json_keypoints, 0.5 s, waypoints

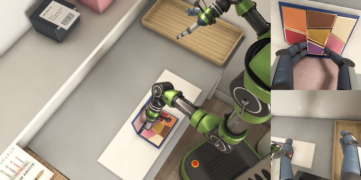R 568 19 356, 56 44 -70, 57 -82 -7, 126, tips 0 -75 146, 12 74 147, -12 74 147. L 368 326 37, 0 0 -100, -40 92 0, 42, tips 0 30 145, 12 -30 147, -12 -29 146. Base. Camera -38 660 1457, 38 -23 -90, -56 -82 -3
{"right": {"points": [501.5, -33.9, 439.8, 526.5, 79.2, 360.4, 609.9, -40.3, 350.8], "thumb": [0.0, -74.9, 145.6], "index": [11.5, 73.6, 146.7], "middle": [-11.5, 73.6, 146.7]}, "left": {"points": [368.3, 325.0, 157.5, 356.0, 353.9, 37.6, 380.9, 297.1, 37.4], "thumb": [0.0, 29.7, 145.4], "index": [11.5, -30.2, 146.5], "middle": [-11.5, -28.7, 146.4]}, "base": [0.0, 0.0, 0.000]}

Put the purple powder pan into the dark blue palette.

{"right": {"points": [501.5, -33.9, 439.6, 526.6, 79.2, 360.2, 610.1, -40.3, 350.7]}, "left": {"points": [368.1, 324.4, 157.5, 354.7, 356.0, 37.6, 382.0, 294.0, 37.4], "thumb": [0.0, 33.4, 145.5], "index": [11.5, -33.5, 146.7], "middle": [-11.5, -32.2, 146.5]}, "base": [-0.2, 0.0, 0.000]}
